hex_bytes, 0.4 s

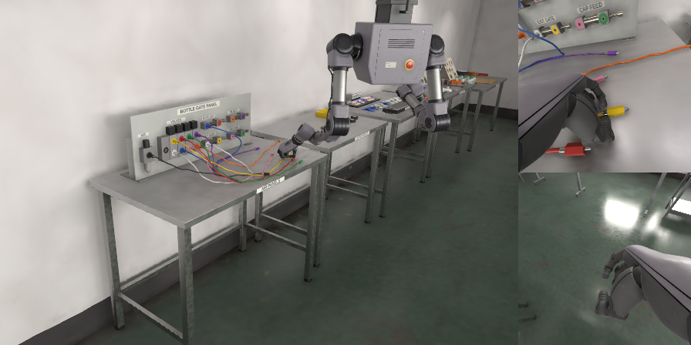R 914 547 2320, -3 84 53, 81 33 -48, 12, tips 15 28 108, 23 65 109, 5 43 74, -11 40 66, -27 38 60. L 174 767 2238, 11 93 34, 98 -5 -18, 10, tips 16 -29 108, 22 -64 110, 5 -44 74, -11 -40 66, -27 -37 60. Base. Camera 764, 1 36 93, 100 -2 0

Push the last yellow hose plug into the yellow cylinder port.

800800800800800800E16800800800800800800800800800800800800800800800800800800800800800F4B8037C87F87F68617FD800800800800800800800800800800800800
